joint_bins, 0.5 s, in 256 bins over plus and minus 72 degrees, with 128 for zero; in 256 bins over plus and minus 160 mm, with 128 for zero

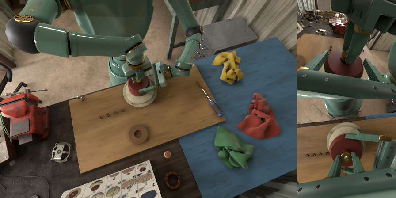R joints 118 11 -112 103 128 -80 102, 424 -6 194, 0 1 -100, -12 99 1, 28. L joints 41 30 -42 102 127 -76 -42, 425 2 174, -17 -94 -30, -98 18 0, 99. Torso joints 290. Base. Camera 770 -78 801, -36 13 -93, 34 94 0

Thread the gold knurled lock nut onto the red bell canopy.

145 119 109 128 139 152 225 56 128 128 128 128 128 128 128 224 127 128 128 128
